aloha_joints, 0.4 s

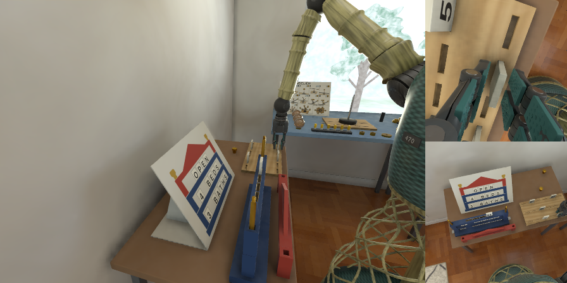R joints 146 34 -26 129 -62 -12 -61, 446 -518 38, -1 0 -100, -99 15 1, 27. Torso joints 614. Camera 670 581 515, 13 -91 -39, -99 -13 -2
[2.544, 0.600, -0.449, 2.245, -1.078, -0.213, -1.064, 0.24, 0.614]

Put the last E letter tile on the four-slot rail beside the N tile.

[2.548, 0.600, -0.449, 2.247, -1.077, -0.215, -1.065, 0.00, 0.614]
